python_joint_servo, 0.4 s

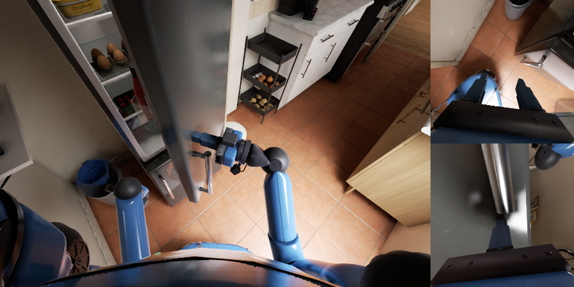R joints -17 -2 135 68 -66 -42, 408 81 386, 26 96 3, -96 26 0, 0. L joints 20 -21 128 -10 -99 -133, 306 335 40, 8 21 -98, 93 -36 0, 62. Torso joints 644. Camera 101 5 801, 57 4 -82, 7 -100 0
right.servo_j([-0.296, -0.029, 2.360, 1.186, -1.150, -0.737])
right.gripper.move(0.000)
left.servo_j([0.342, -0.363, 2.237, -0.168, -1.724, -2.325])
left.gripper.move(0.062)
torso.move(0.644)

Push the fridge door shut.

right.servo_j([-0.586, 0.106, 2.197, 0.870, -0.907, -0.605])
left.servo_j([0.345, -0.362, 2.237, -0.167, -1.723, -2.326])
